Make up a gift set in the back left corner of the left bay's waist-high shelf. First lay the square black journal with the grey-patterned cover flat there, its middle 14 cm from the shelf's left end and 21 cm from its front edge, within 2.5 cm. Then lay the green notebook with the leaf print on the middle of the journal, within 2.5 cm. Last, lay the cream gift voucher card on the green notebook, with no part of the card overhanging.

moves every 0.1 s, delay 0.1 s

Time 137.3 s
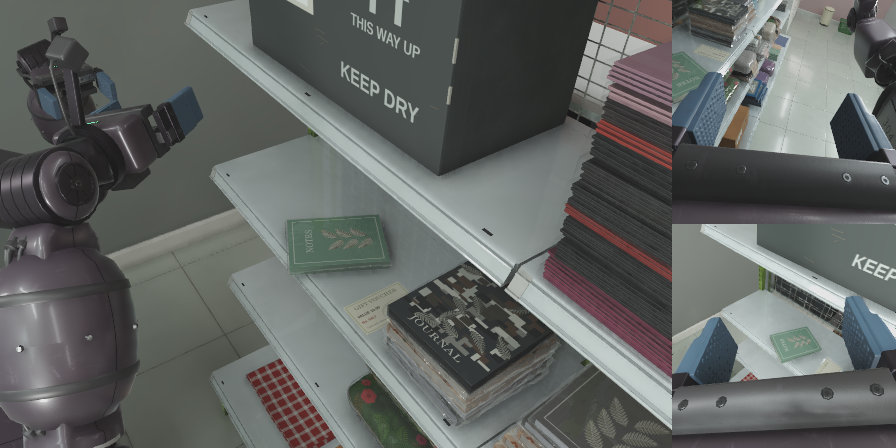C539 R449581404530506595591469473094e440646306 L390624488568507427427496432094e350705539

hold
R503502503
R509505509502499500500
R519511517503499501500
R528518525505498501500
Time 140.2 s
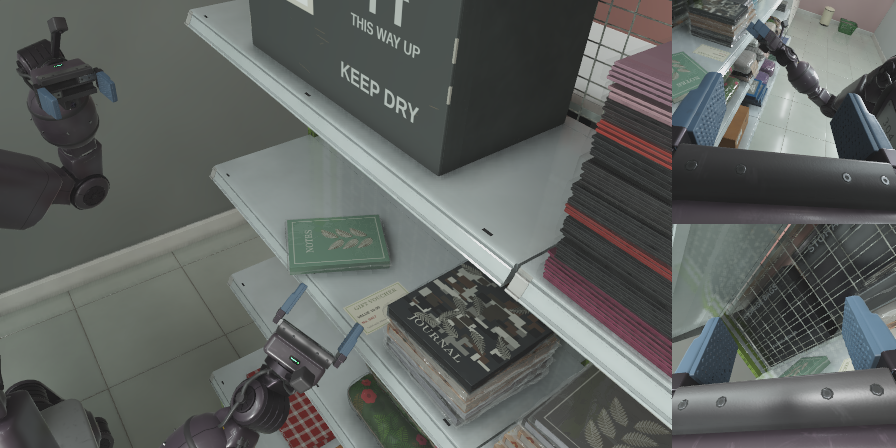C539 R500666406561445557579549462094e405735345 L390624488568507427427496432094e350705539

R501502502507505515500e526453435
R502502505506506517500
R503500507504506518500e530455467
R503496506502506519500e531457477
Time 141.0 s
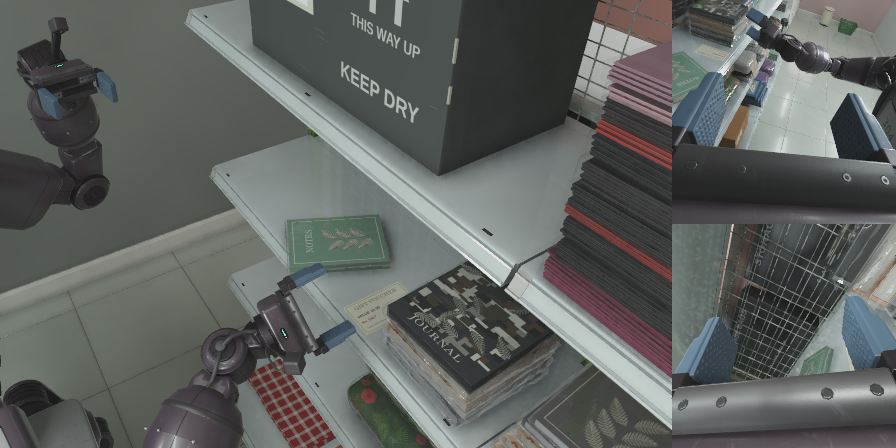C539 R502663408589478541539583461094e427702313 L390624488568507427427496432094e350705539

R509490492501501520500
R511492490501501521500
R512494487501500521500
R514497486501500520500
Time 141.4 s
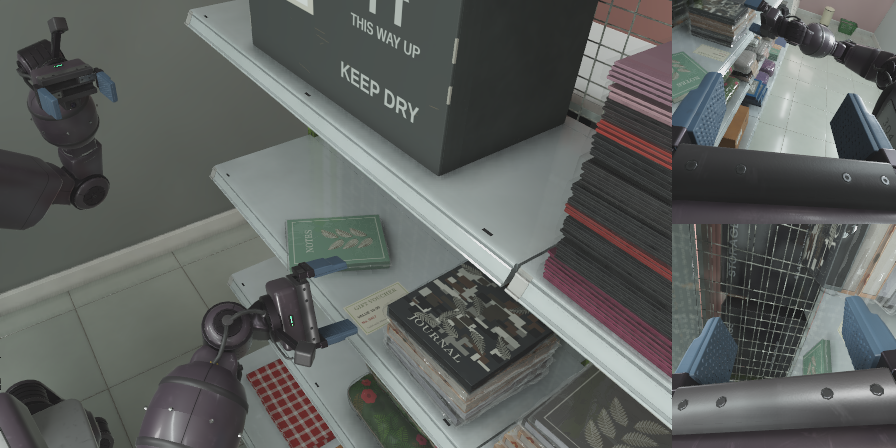C539 R505660405592501539516591461094e434684309 L390624488568507427427496432094e350705539

R516501484501499520500
R517504483501499520500
R518507481502498520500
R519510481502498520500e497471492
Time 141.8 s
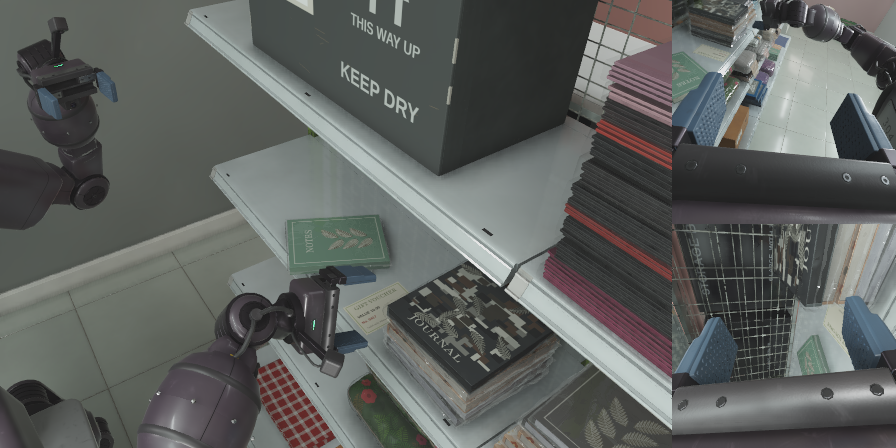C539 R512660398587529540487592463094e435668304 L390624488568507427427496432094e350705539

R519513480502497520500e497474494
R519515480503497520500
R518516481503497518500
R515514484502498515500
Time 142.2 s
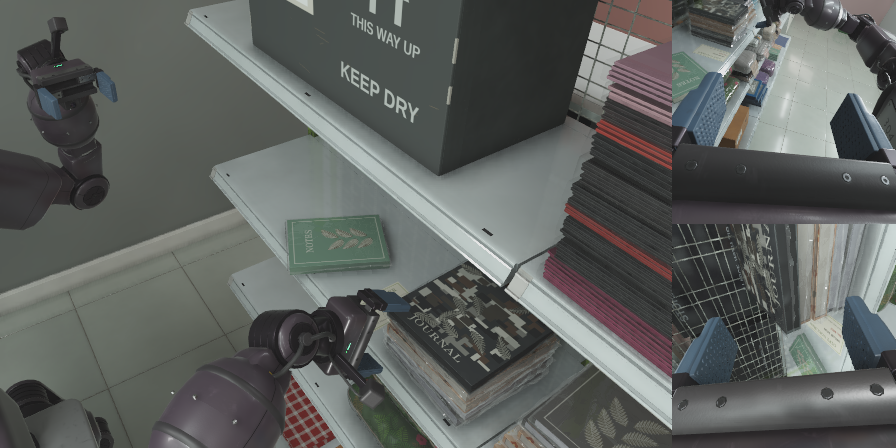C539 R520665390574550545463586465094e434656301 L390624488568507427427496432094e349705539

R510510489501499511500
R505505494501499506500
hold
hold
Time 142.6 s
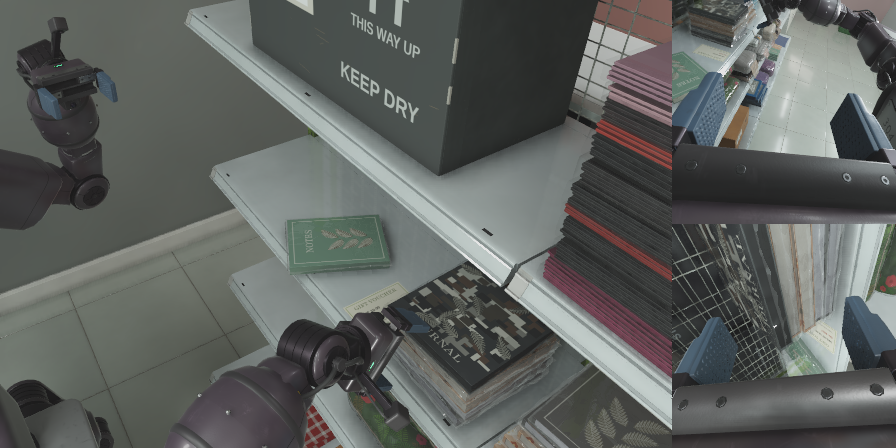C539 R524669386565559548452581465094e435653301 L390624488568507427427496432094e350705539

hold
R504503503
R509506506500501500500
R518511512
R523515516500501500500
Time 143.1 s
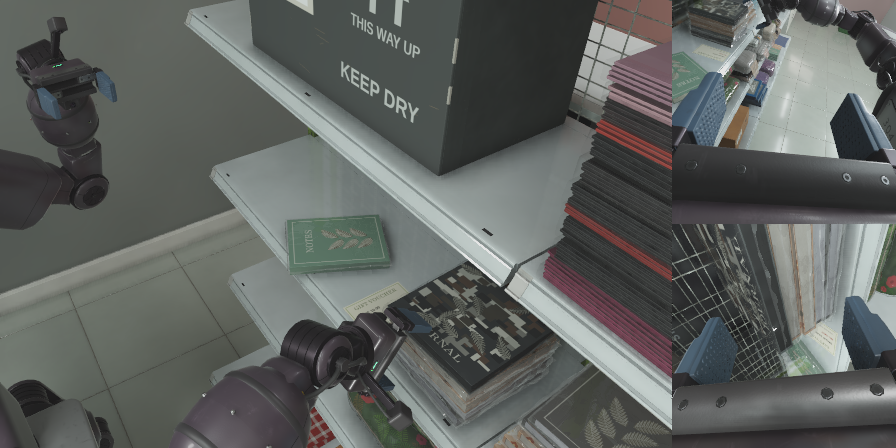C539 R525670387566559547452581466094e436654303 L390624487568507427427496432094e349705539

R526517518500501500500
R524518516
R518517513
R511517508
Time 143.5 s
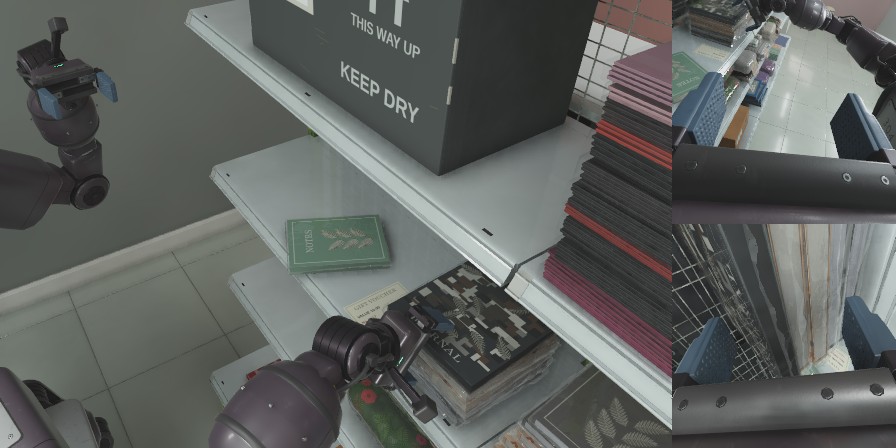C539 R535677394566559546452581466094e444663312 L390624488568507427427496432094e350705539

R505513503
R499511499
R493511496
R487511492
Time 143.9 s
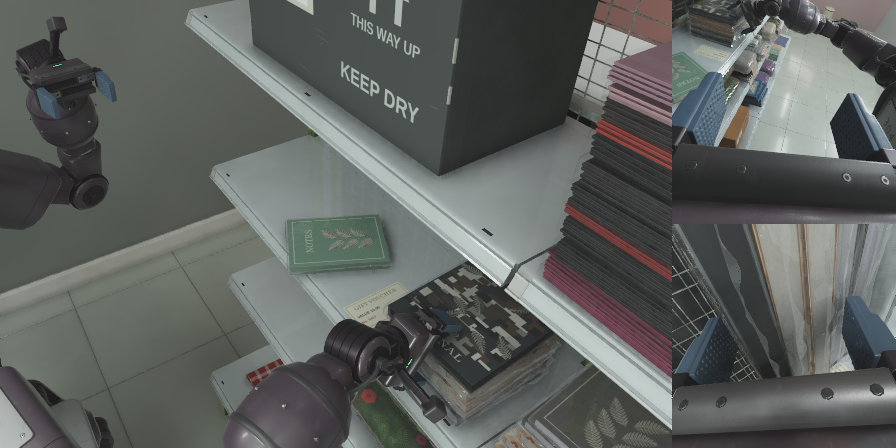C539 R538680396567557547453582467094e445667315 L390624488568507427427496432094e349705539

R482510487
R480510485
R482509487
R485509489
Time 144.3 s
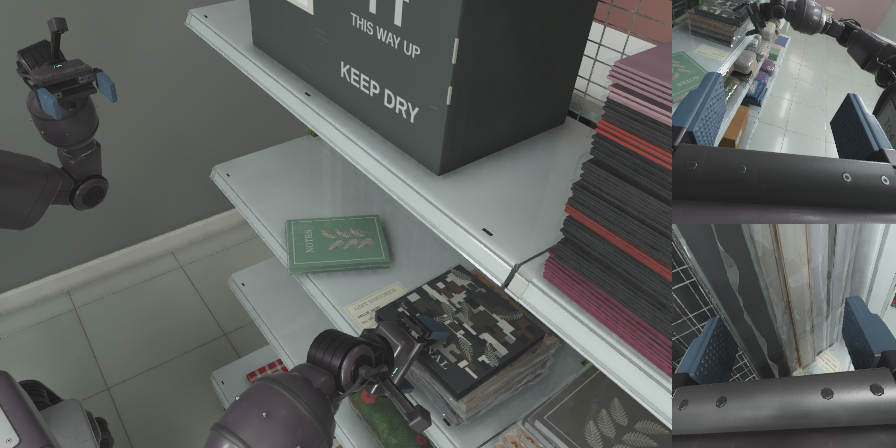C539 R532680392568556547454583467094e441664308 L390624488568507427427496432094e349705539

R490509492
R494509495
R497509497
hold
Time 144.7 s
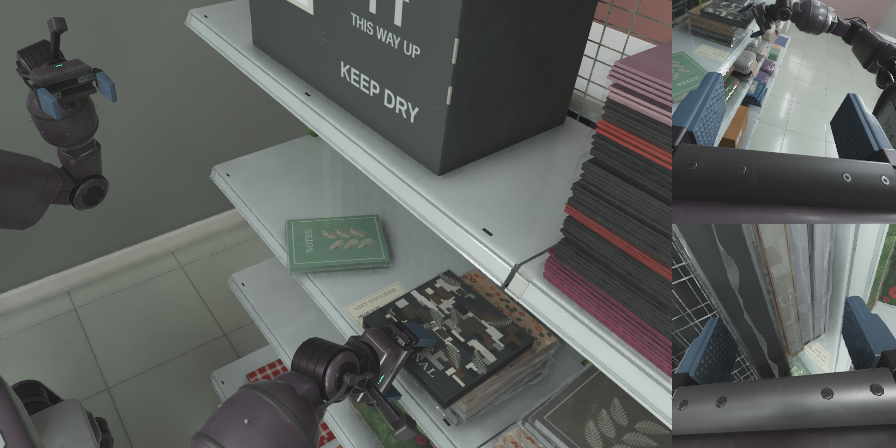C539 R528680389568556547454583467094e438661305 L390624488568507427427496432094e349705539

hold
R498505498
R498501498499501503500
R498495498501501500500
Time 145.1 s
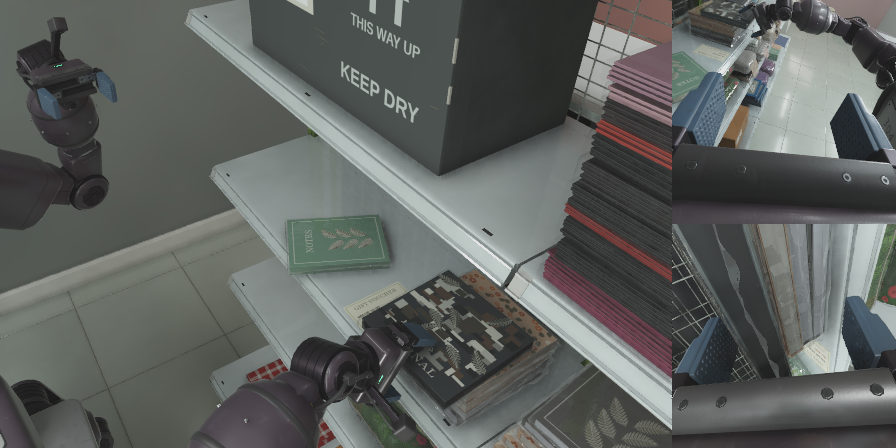C539 R528680389567557547454582467094e438661304 L390624488568507427427496432094e349705539

R499489498503500496500
R502487500506500491500
R504492502509500487460
R506497503511499485500
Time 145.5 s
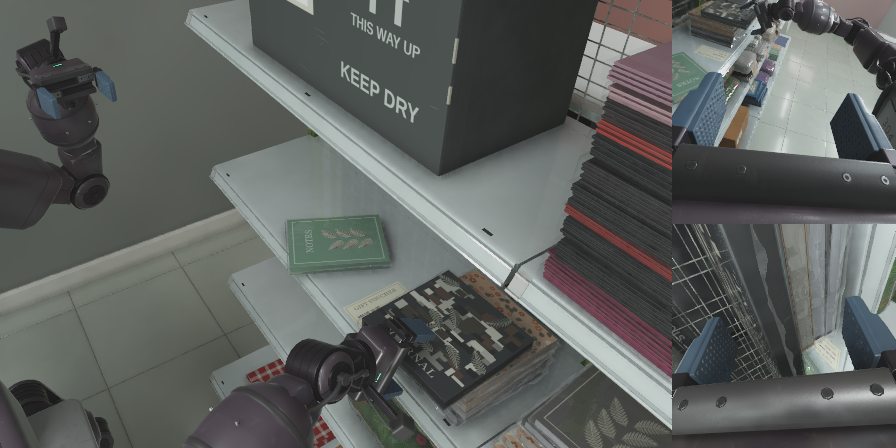C539 R528676389572548550461588472094e436661303 L390624488568507427427496432094e350705539

R506497503511499484500
R505495502511500484500
R504496502511500484460
R505497502511500485460
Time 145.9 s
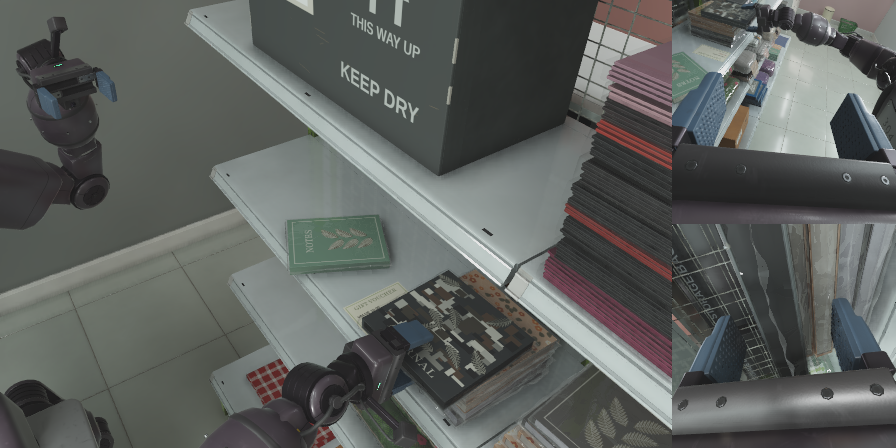C539 R531674390580522556482597487068e433676304 L390624488568507427427496432094e350705539

R505498502510500487460
R503498502507500490460
R501498501504500494467
R500500500502500498500
